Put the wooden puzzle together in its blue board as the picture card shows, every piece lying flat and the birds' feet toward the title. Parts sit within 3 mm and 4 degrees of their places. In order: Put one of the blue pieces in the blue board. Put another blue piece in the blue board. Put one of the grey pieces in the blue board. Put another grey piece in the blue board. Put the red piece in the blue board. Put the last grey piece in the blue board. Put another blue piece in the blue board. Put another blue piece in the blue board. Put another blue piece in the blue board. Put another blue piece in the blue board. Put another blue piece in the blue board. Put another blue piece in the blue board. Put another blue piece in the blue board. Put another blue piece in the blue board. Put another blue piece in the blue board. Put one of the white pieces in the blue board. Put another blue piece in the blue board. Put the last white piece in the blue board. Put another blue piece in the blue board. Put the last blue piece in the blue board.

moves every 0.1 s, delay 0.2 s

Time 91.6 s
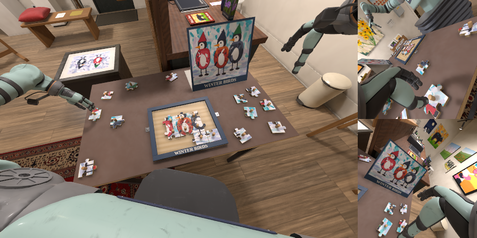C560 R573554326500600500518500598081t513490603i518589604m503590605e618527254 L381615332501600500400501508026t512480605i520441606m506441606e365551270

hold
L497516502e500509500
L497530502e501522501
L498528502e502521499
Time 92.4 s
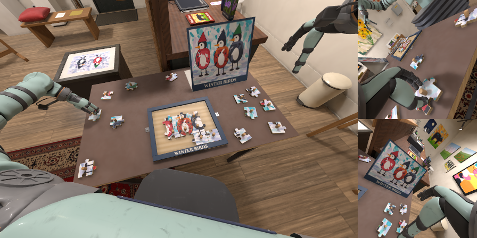C560 R573553326500600501518499598081t513490603i518589604m503590605e618527253 L380626332500600500400500509026t512480605i520441606m506441606e367562270

hold
Lt500495500i500503500m500504500
Lt500493500i500506500m500506500
Lt500493500i500506500m500506500
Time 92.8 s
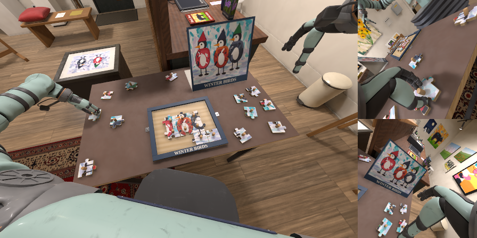C560 R573553326500600500518500598081t513490603i518589604m503590605e618527254 L380626332500600500400500509026t512480605i520441606m506441606e367562270

Lt500494500i500506500m500506500
Lt500495500i500506500m500506500
Lt500495500i500506500m500507500
Lt500494499i500506499m500507499
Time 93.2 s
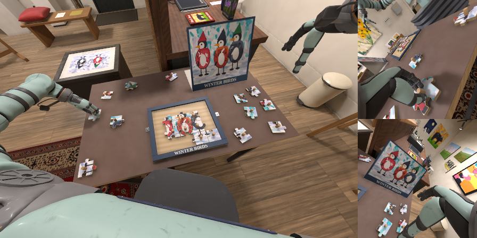C560 R573553326500600500518500598081t513490603i518589604m503590605e618527253 L380626332500600500400500509010t513472605i520449606m506449606e367562270

Lt500497499i500502499m500502499
Lt501493498i499503499m499503498
Lt501488496i499504499m499505497
Li499505498
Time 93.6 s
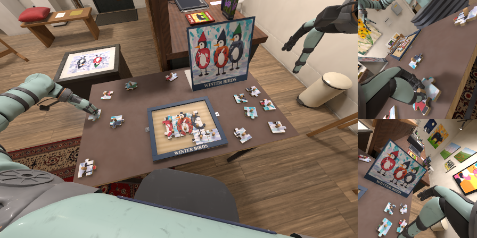C560 R573553326500600500518500598081t513490603i518589604m503590605e618527254 L380626332500600500400500509006t513470605i520452606m506452606e367562270

Li499506498m500506497
hold
hold
L498500501
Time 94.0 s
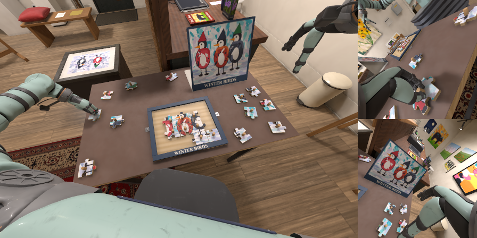C560 R573553326500600500518500598081t513490603i518589604m503590605e618527254 L380626332500600500400500509004t513469605i521453605m506453606e367562270

L498498501
L498494501e497494496
L499489501500499499500e496493494
L507481500500495500500e493483490
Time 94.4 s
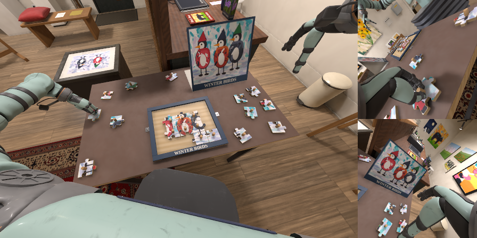C560 R573553326500600500518500598081t513490603i518589604m503590605e618527253 L380625332500600500400500509004t513469605i521453606m506453606e367562270

L518476500500490500500e491473487
L532480500500484500500
L545488499500478499500
L553495500500473499500
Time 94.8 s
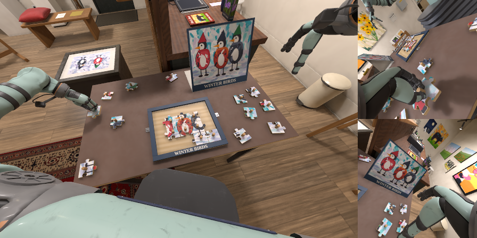C560 R574554326500600500518500598081t513490603i518589604m503590605e618527254 L387617333499600500400499497004t513469605i521453606m506453606e365558266

L557500500500470499500
L557502499500470499500
L556501498500471499500
L554500498501473499500
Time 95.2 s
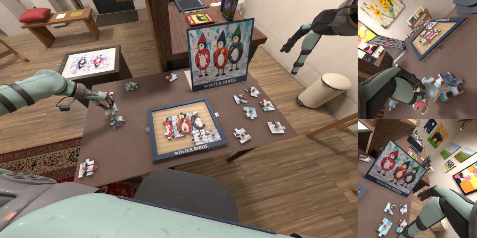C560 R573554326500600500518500598081t513490603i518589604m503590605e618527254 L411615333498600499410498457004t513469605i521453606m506453606e362548262

L554500498501474498500
L555500499501473498500
L557500500501470499500
L558499501502469499500
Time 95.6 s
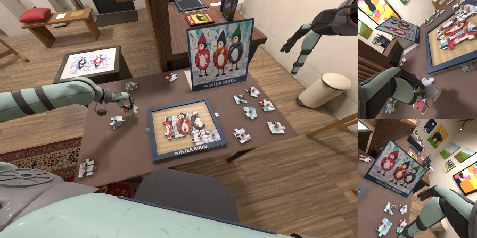C560 R573554326500600500518500598081t513490603i518589604m503590605e618527254 L436615332499600498434498425004t513469605i521453606m506453606e364549268

L559500501502469499500
L556500500501471500500
L551500499500474500500
L540503499500480500500
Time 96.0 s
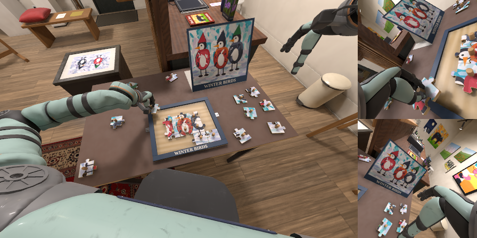C560 R573554326500600500518500598081t513490603i518589604m503590605e618527254 L463615332500600499475499403004t513469605i521453606m506453606e378572284

L526506499501486500500
L512512498501492500500
L502519499
L498518500
